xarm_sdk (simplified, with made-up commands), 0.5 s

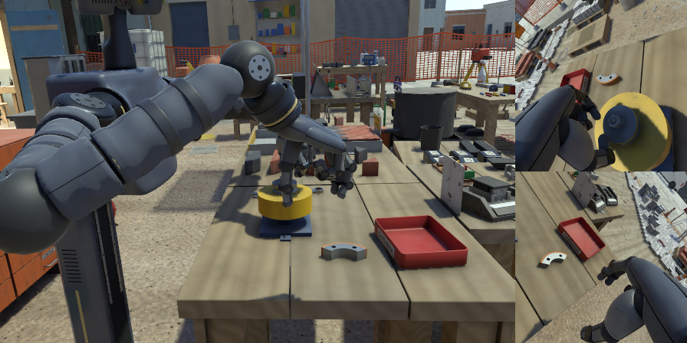R 493 -303 195, 0 0 -100, 86 51 1, 74, tips 15 2 125, 24 91 125, 6 91 125, -10 40 66, -22 39 60. L 437 12 122, 0 0 -100, -65 76 0, 13, tips 17 -27 106, 17 -67 108, 6 -44 74, -10 -40 66, -21 -39 59. Base. Camera 508 -911 415, -16 94 -29, 99 15 -5
right.set_servo_cartesian([493.1, -302.9, 194.8, 179.7, -0.1, 120.6])
right.set_gripper_position(655)
right.move_thumb(14.9, 2.1, 124.7)
right.move_index(24.0, 90.8, 125.5)
right.move_middle(6.0, 91.4, 125.3)
right.move_ring(-9.7, 40.4, 65.8)
right.move_little(-21.5, 39.1, 60.1)
left.set_servo_cartesian([436.6, 11.9, 121.9, 179.9, 0.0, -139.8])
left.set_gripper_position(116)
left.move_thumb(17.4, -27.0, 106.4)
left.move_index(17.3, -66.6, 107.7)
left.move_middle(6.2, -43.6, 74.2)
left.move_ring(-9.7, -40.2, 66.0)
left.move_little(-21.5, -39.1, 59.1)
base.move(0.0, 0.0, 0.0)

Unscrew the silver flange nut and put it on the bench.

right.set_servo_cartesian([493.5, -302.6, 194.6, 179.7, -0.1, 120.6])
right.set_gripper_position(652)
right.move_thumb(15.1, 2.2, 124.7)
right.move_index(23.9, 91.0, 125.5)
right.move_middle(6.1, 91.0, 125.3)
right.move_ring(-9.7, 40.4, 65.7)
right.move_little(-21.1, 38.4, 59.4)
left.set_servo_cartesian([420.4, -1.8, 121.7, 180.2, 0.2, -121.7])
left.set_gripper_position(35)
left.move_thumb(17.4, -32.3, 106.4)
left.move_index(18.4, -57.9, 107.9)
left.move_middle(6.2, -43.7, 73.6)
left.move_ring(-9.9, -40.2, 65.4)
left.move_little(-21.4, -39.1, 58.8)
base.move(0.1, 0.0, 0.0)
